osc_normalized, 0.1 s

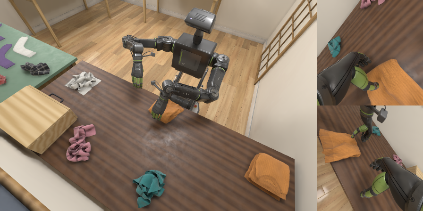R 441 -228 140, 0 0 -100, 87 50 0, 86, tips 15 -3 125, 21 97 125, 4 97 125, -12 98 121, -28 97 106. L 562 -12 80, -25 5 -97, -95 18 26, 69, tips 15 -5 125, 21 -89 126, 4 -89 125, -12 -90 121, -28 -92 108. Base. Camera 1017 191 886, -51 -23 -83, -48 88 5

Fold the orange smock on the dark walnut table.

[0.000, 0.000, 0.000, 0.000, 0.000, 0.000, -0.80, 0.000, 0.000, 0.000, 0.000, 0.000, 0.000, 0.000, 0.000, 0.000, 0.000, 0.000, 0.000, 0.000, 0.000, 0.000, -0.002, 0.000, -0.054, -0.009, -0.002, 0.000, -0.45, 0.000, 0.000, 0.000, 0.000, 0.000, 0.000, 0.000, 0.000, 0.000, 0.000, 0.000, 0.000, 0.000, 0.000, 0.000, 0.000, 0.000, 0.000]
